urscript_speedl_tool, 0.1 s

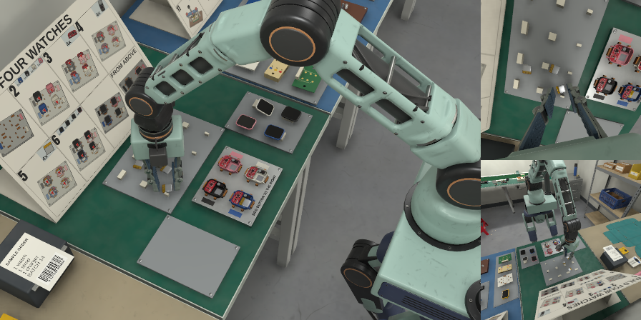R -156 1080 702, 0 100 0, 100 0 9, 31. Base. Camera 1114, 0 82 57, 100 0 0

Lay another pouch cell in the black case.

speedl(in_tool([0.001, 0.001, 0.016, 0.00, 0.00, 0.00]), a=5)
rq_move(199)
set_base([0.000, 0.000, 0.00])
